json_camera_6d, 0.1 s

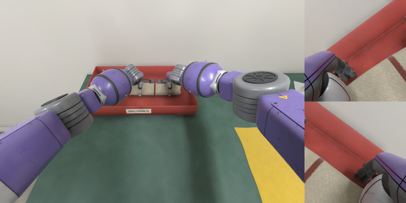R 95 -81 761, 0 57 82, -1 -82 57, 92, tips 15 -7 124, 21 100 125, 4 100 125, -13 101 121. L -68 -80 760, 0 57 82, 1 82 -57, 92, tips 15 7 124, 21 -100 125, 4 -100 126, -13 -101 122. Base. Head 0 50. Camera 555, 0 -64 -77
{"right": {"position": [0.095, -0.081, 0.761], "rotation": [-1.000, 0.005, -0.009, -0.009, -0.819, 0.573], "gripper": 0.092, "thumb": [0.015, -0.007, 0.124], "index": [0.021, 0.100, 0.125], "middle": [0.004, 0.100, 0.125], "ring": [-0.013, 0.101, 0.121]}, "left": {"position": [-0.068, -0.080, 0.760], "rotation": [1.000, -0.006, 0.008, 0.009, 0.818, -0.575], "gripper": 0.092, "thumb": [0.015, 0.007, 0.124], "index": [0.021, -0.100, 0.125], "middle": [0.004, -0.100, 0.126], "ring": [-0.013, -0.101, 0.122]}, "base": [0.000, 0.000, 0.000], "head": [-0.002, 0.871]}

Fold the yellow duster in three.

{"right": {"position": [0.095, -0.084, 0.756], "rotation": [-1.000, 0.005, -0.009, -0.009, -0.819, 0.573], "gripper": 0.092, "thumb": [0.015, -0.007, 0.124], "index": [0.021, 0.100, 0.126], "middle": [0.004, 0.100, 0.125], "ring": [-0.013, 0.101, 0.121]}, "left": {"position": [-0.068, -0.084, 0.756], "rotation": [1.000, -0.006, 0.008, 0.009, 0.818, -0.575], "gripper": 0.092, "thumb": [0.015, 0.007, 0.124], "index": [0.021, -0.100, 0.125], "middle": [0.004, -0.100, 0.126], "ring": [-0.013, -0.101, 0.122]}, "base": [0.000, 0.000, 0.000], "head": [-0.002, 0.872]}
